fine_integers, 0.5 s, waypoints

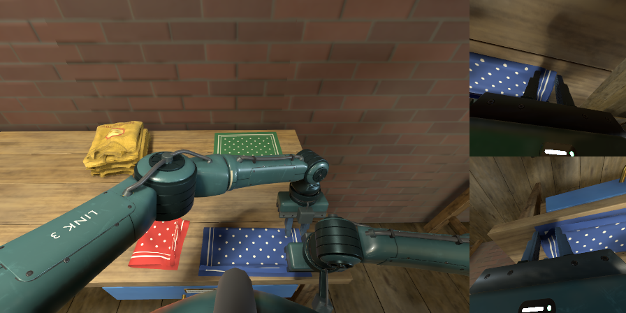R 310 -160 835, 19 0 -98, -1 100 0, 30. L 400 -162 835, -19 0 -98, 1 -100 0, 30. Base. Head 0 42. Camera 112 0 1362, 74 0 -67, 0 -100 0
30976,-16041,83482,-140,29494,-18,2989,39995,-16204,83466,31263,113,-2926,2984,0,0,0,14,7331

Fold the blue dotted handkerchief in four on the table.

30974,-15486,83176,-171,29520,-130,1963,39981,-15558,83170,31254,105,-2973,1959,0,-5,0,14,7358
